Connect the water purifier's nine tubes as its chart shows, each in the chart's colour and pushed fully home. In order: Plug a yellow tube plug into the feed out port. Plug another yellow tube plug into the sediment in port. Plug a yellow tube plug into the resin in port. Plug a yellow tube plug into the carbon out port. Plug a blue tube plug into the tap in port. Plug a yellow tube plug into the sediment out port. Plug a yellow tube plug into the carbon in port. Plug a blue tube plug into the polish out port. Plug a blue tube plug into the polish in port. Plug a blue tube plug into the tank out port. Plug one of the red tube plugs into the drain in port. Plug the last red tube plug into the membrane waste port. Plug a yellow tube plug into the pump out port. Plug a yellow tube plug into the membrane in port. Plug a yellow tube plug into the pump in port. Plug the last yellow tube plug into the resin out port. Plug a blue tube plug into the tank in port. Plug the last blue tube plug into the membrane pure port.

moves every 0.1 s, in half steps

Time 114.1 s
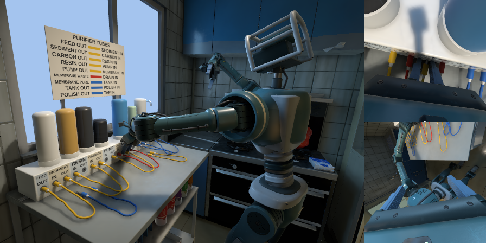C513 R544500525472569433523572565110e617509548 L429597481453586522541499591021e477540399

L525516496
L519510494
hold
hold
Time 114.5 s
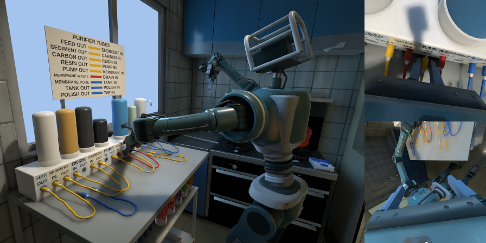C513 R544500525472569433523572565110e617509548 L432598481454586522542499591021e477541397

hold
L503496497498500499500
L508492494
L506492496
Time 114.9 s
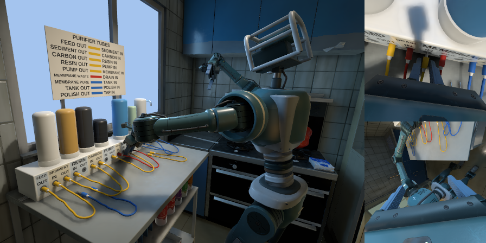C513 R544500525472569433523572565110e617509548 L433598480455586521542500591021e477540397

hold
hold
L500500500501500498479
hold
